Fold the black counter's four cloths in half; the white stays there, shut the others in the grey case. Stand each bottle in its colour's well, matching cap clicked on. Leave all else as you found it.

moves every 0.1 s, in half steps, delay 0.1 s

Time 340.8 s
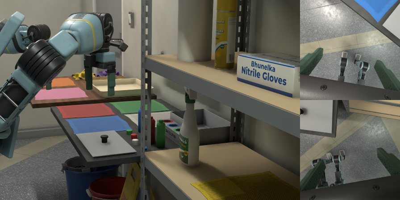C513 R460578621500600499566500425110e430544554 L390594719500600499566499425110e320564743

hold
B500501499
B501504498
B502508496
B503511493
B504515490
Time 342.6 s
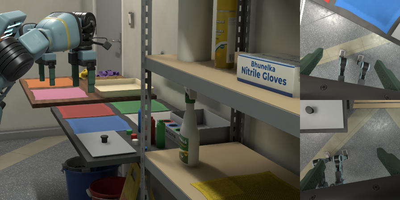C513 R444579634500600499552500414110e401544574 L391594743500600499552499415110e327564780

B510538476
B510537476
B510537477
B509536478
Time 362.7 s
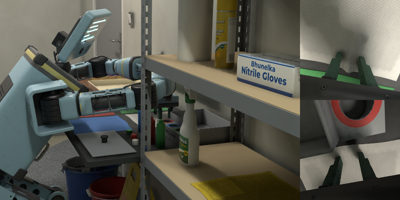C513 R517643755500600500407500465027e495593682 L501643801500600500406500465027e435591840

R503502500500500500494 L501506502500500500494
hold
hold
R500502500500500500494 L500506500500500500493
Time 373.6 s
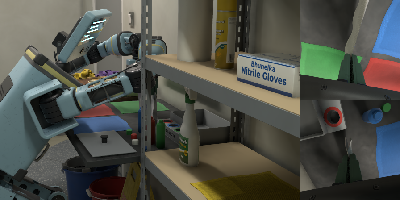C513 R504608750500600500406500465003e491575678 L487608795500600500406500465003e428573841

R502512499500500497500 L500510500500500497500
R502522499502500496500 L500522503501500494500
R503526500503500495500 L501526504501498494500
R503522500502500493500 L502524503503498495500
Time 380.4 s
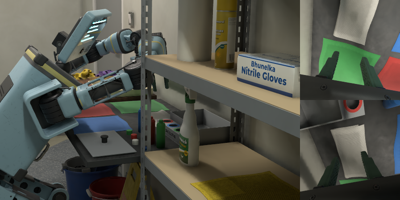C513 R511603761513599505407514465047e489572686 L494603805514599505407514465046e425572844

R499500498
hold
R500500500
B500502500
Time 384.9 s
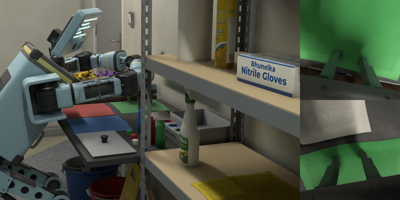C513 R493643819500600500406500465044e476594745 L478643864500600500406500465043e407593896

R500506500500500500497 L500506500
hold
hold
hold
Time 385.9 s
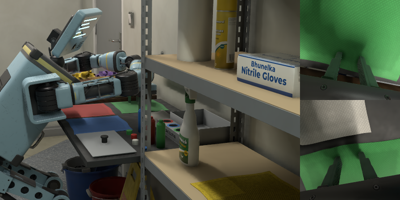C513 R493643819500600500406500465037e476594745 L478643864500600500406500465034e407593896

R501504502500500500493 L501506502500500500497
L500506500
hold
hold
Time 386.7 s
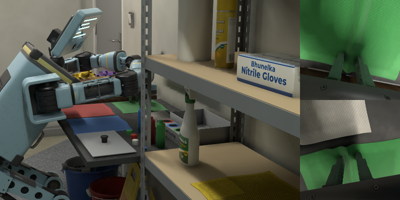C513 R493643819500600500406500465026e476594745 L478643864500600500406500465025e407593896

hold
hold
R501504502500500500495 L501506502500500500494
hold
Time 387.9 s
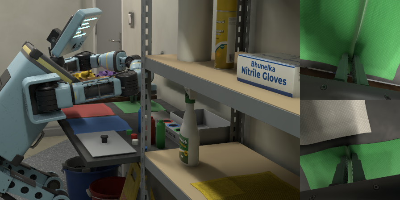C513 R493643819500600500406500465004e476594745 L478643864501600500407501465005e407592896

R500504500500500500504
L500506500501500502503
R500504500500500500495 L500506500501500502495
hold
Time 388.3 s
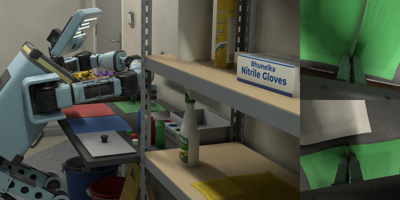C513 R493643819501600500406501465003e476594745 L478643864500600500407500464004e407592896

hold
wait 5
R500494500 L500496500
R500484500 L500486500
R500476500 L500476500
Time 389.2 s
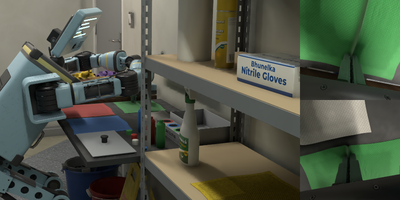C513 R493642819500600500406500465003e475593745 L478642864500600500407500465003e407592896

R500472500 L499472498
R500470500e496478501 L499472498
R500470500 L498472501
R500470500 L498470501
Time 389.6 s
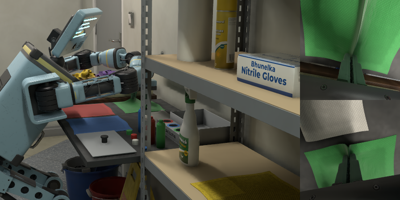C513 R493636819500600500406500465003e475589745 L478636864500600500406500465003e407589895

R499470498 L499470498
R499468498500500497500 L499470498500500497500
R499466498502500496500 L497466500501500494500
R496464498502500493500 L494464499502500493500
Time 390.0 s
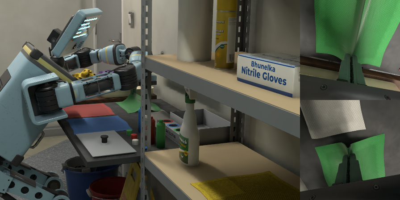C513 R493629819501600500406502465003e474586745 L478630864501600501406502465003e407586895

R495464497502500493500 L492464496502500493500
R495462497502500493500 L493462495502500493500
R495462497502500493500 L493462495503500495500
R493460495502500493500 L491462495503500495500e492476499
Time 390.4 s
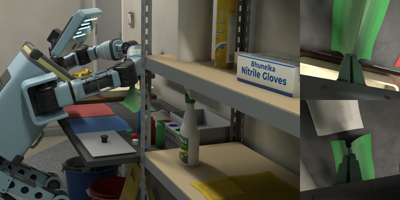C513 R492621819506600502407507465003e474581743 L476621863506600502407507465003e405583896

R493460495502500493500e496472488 L491460495502500493500e487474500
R493460495504500492500e494470487 L492458496503500490500
R493458495504500489500 L492458496504500489500
R493458495504500489500 L491458495504500489500
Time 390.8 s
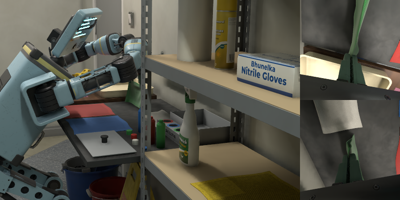C513 R491613818512599504407513465003e472575741 L474613862512599504407513465003e402578896

R492456493504500489500 L492456493504500489500
R489456493504500489500 L492454493504500489500
R489454493504500489500 L489454493504500489500
R491452492504500489500 L488454492504500489500
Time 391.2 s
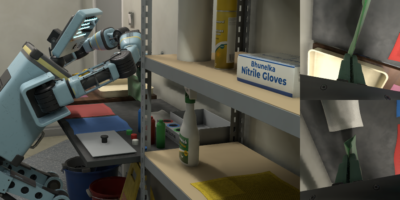C513 R489603816520598508409522466003e471570738 L472603861520598507409521465003e399574896

R491456492504500489500 L489456493505500491500
R493472495 L493472495503500495500
hold
hold
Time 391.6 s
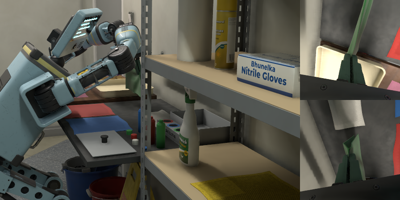C513 R487596815526596510410528466003e470567737 L470596859525596510410527466003e398571896

hold
hold
B500499498
B501494490
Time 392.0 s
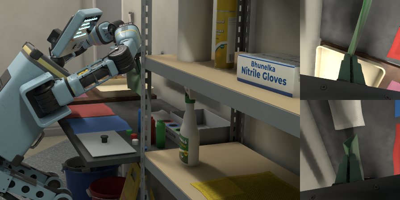C513 R487596815526596510410527466003e470567736 L470596859525596510410527466003e398571896

B503487475
L502500496502500499500 B505480460
B506473448
B507469441
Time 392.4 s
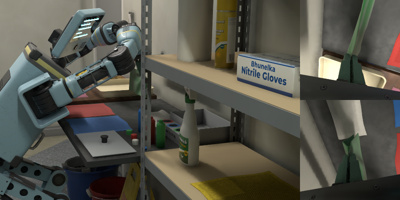C513 R494596798526596507407527474003e471567717 L482596844527596507407528474003e416571884

B507467438
B506468439
B505472445
B505477455
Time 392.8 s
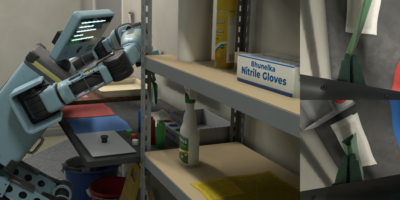C513 R505596759527596503404527491003e467567685 L501596806527596503404527491003e443571858

B504484468
L501500504 B502492483
hold
hold
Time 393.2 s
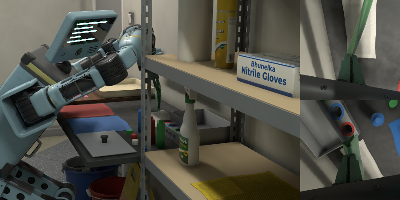C513 R508596741527596501404527499003e465567674 L507596788528596501404528499003e451571848

hold
hold
hold
hold
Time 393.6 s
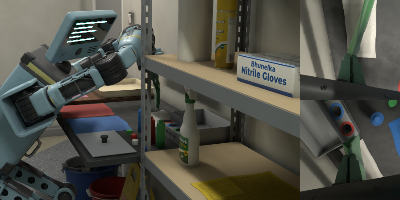C513 R507596742527596500404527499003e465567674 L507596789528596500404528499003e451571849

hold
hold
hold
hold
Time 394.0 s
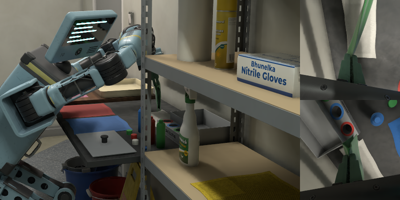C513 R507596742527596500404527499003e465567674 L507596789528596500404528499003e451571849

hold
hold
hold
hold
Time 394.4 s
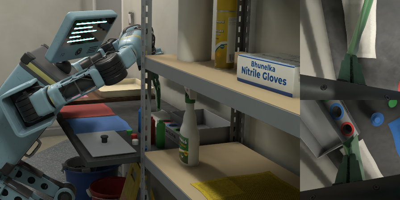C513 R507596742527596500404527499003e465567674 L507596789528596500404528499003e451571849

hold
hold
hold
hold
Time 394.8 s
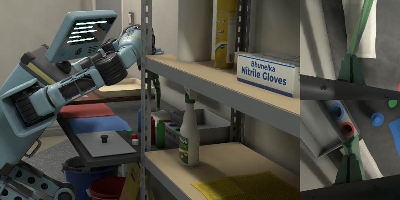C513 R507596742527596500404527499003e465567674 L507596789528596500404528499003e451571849

hold
hold
hold
hold
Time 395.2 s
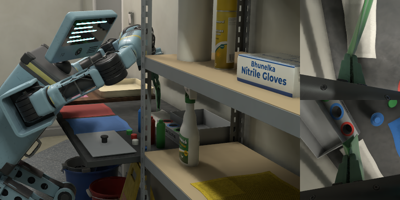C513 R507596742527596500404527499003e465567674 L507596789528596500404528499003e451571849

hold
hold
R518498478497496500500 L510498477497496500500
R535496457496492498500 L521496455497492500500
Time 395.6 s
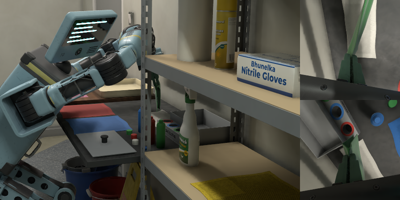C513 R509596741528596500404528497003e465567674 L508596788528596500404528497003e452571848

R543498445497492500500 L526498443497492500500
R542498446494492499500 L526498446496492498500
R540496450494490499500 L524498450493490498500
R538496452494490499500 L524496450494490499500
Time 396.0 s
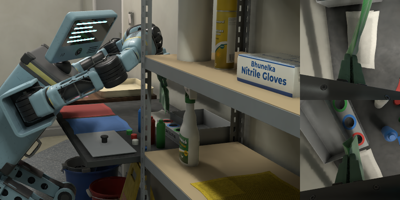C513 R518595729528596499404528490003e465569668 L513595776528596499405528490003e457569837

R538498452494490499500 L523498448494490499500
R538500452496490498500 L523498448496490498500
R537500453496492498500e498498484 L523500451496492498500
R536498456494492499500 L521500453494492499500
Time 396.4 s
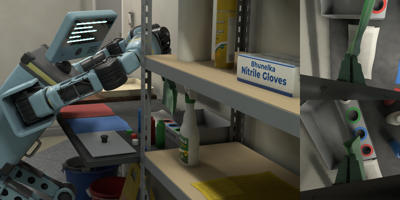C513 R526595719528596497406527482003e465570665 L518595765529596497406528482003e461568827

R536498456493492498500 L522500454493492501500
R535500457493492498500 L522498454492492499500
R535502457493492498500 L522500454492492499500
R535502457492492499500 L521500455492492499500
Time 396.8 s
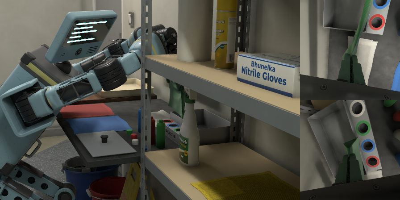C513 R533594709530595494407527475003e465570664 L523595755529596494407526475003e463569817

R533502458490492497500 L519502457492492499500
R533502461492492496500 L519502457492492499500
R533502461493492498500 L520502458493494501500
R532502459492492499500 L522502457493494501500
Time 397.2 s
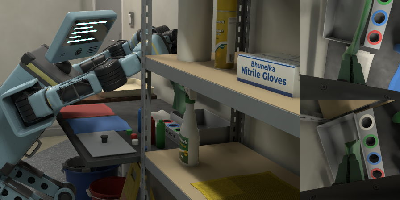C513 R540595701531595491409527468003e465571664 L527595746529595490408524469003e464569807

R531502462492492499500 L520502458492492499500
R531502462492494499500 L518502458492492499500
R530504463493494498500 L517502461492492499500
R528504468493492498500 L517504463493494501500
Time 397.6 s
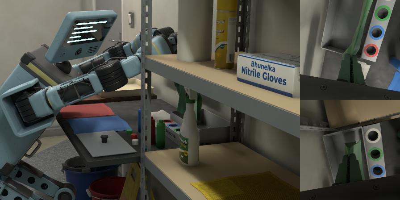C513 R547595693532594487411525462003e466572666 L531596737529594486410522462003e465570797

R518504478 L511502476
L504500492499498498500
R500500500499500498500
hold
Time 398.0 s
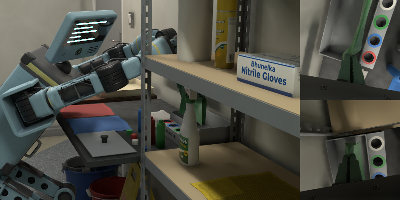C513 R549596690533593486412525459003e466572667 L532596734530594485411522460003e464571794

hold
hold
hold
hold
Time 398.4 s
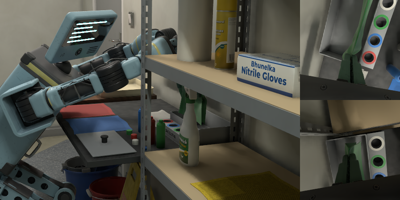C513 R549596690533593486412525460003e466572666 L532596734530594485411522461003e464571794

hold
hold
hold
hold
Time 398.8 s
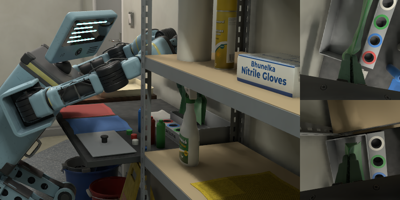C513 R549596690533593486412525460003e466572666 L532596734530594485411522461003e464571794

hold
hold
hold
hold
hold
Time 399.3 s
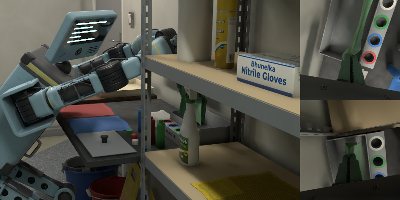C513 R549596690533593486412525460003e466572666 L532596734530594485411522460003e464571794

R500502500 L500502500
R500512500500500503500 L500514500507498499500
R500524500498500504500 L500526500514498499500
R500532500498500504500e503510495 L499532498519498498500
R499534498498502504500e502508493 L499532498519498498500
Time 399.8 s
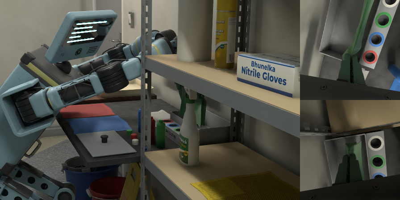C513 R549599690532594485412523460003e467574666 L533599734531595491411525461003e465572791

R496536498498502507500 L494534499513498500500
R495538497496502508500 L492538499507500505500
R493540498496502508500 L492540499505500506500
R492538496496502508500 L492540499505500506500
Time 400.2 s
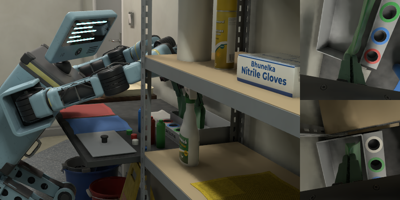C513 R548607689527595483410518461003e468577665 L531607734530596499411527463003e465575790

R492536496496502508500 L493536498505500506500
R495532497496502508500 L494530499503500507500
R503524500498500504500 L501524502504500502500
R511518504500500497500 L509518505502500496500
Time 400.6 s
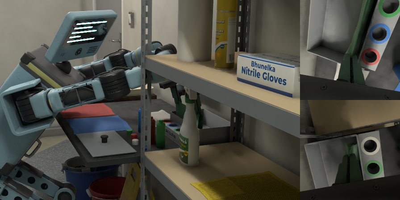C513 R547615689521596481408512462003e469581666 L530615733525597502410524464003e466578789

R518514506502498493500 L519514508502500493500
R522514508502498493500 L524514511502500493500
R526516510504498492500 L526518510501498492500
R529520510504496489500 L527520512501498489500
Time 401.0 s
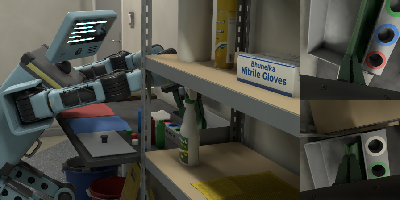C513 R551618691525595482410517461003e470583667 L534618735530595504411529465003e467580790

R529522510504496486500 L529522510500498487500
R529522510504496486500 L529522510500500487500
R530522509504496486500 L530522512500500487500
R532524511504496486500 L530522512498498488500
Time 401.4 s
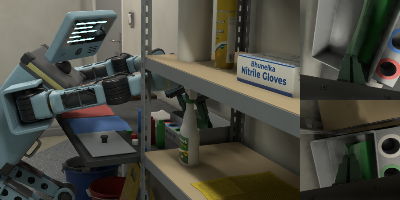C513 R557623693534593486413526459003e471586667 L540623737538592504414537464003e468582793

R529524510506496488500 L530524512497498490500
R529526510506496488500e502510499 L529526510497498493500
R529526510503498488500e502512503 L527526509497500493500
R527524509503498488500e500516500 L526526510497500493500
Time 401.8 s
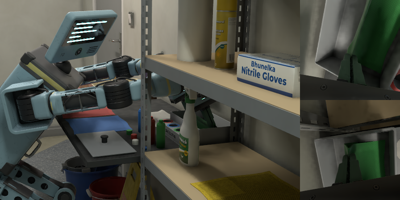C513 R563628695543590491417536458003e471589667 L547628739544590503417541462003e469586794

R525526508504496489500 L526526510497498493500
R522520508506496488500 L523520507497498493500
R519522508504498489500 L518522506
R518518506502498493500 L518516506498500497500
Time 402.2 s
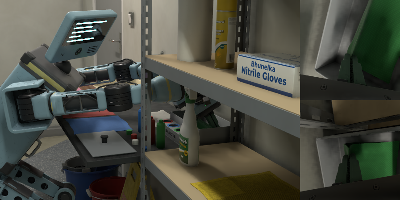C513 R568633697551586495421544457003e472593667 L552633741548588501420545460003e470589795

R515516506501498494500 L515516506
R514514504502498493500 L512516506499500498500
R511514504502498493500 L511514504500500497500
R510512503503498495500 L510510503
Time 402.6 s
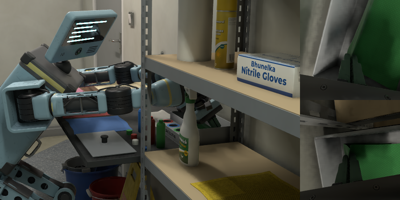C513 R572637698554584497423548457003e472596667 L555637742549587499420545460003e470592795

R507506502 L507506502
L501502502499500498500
hold
hold
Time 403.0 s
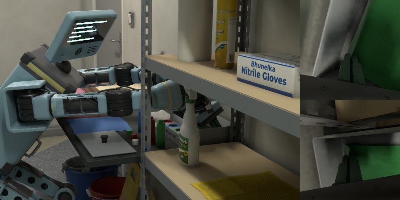C513 R573638699556583498425550457003e472597668 L556638743550586499421546460003e471592795

hold
R500500500499502498510 L500500500500500500510
R500500500499502498506 L500500500500500500506
R500500500500500500500
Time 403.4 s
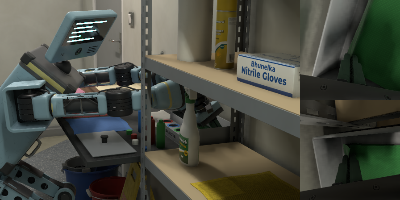C513 R573638699556583497425550457010e472597667 L556638743550586499421546460013e471592795

hold
hold
hold
R500500500500500500508 L500500500500500500508
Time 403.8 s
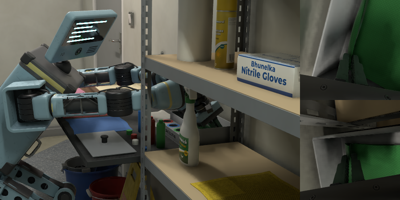C513 R573638699556583497424550457008e472597667 L556638743550586499421546460008e471592795

hold
hold
hold
hold
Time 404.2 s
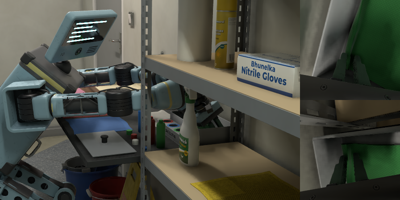C513 R573638699556583497424550457016e472597667 L556638743550586499421546460016e471592795

hold
R501500502 L503500500
R504500502502500499500 L504500502
R507500502500498497500 L507498502502500499500
R510498503500498497500 L508498504
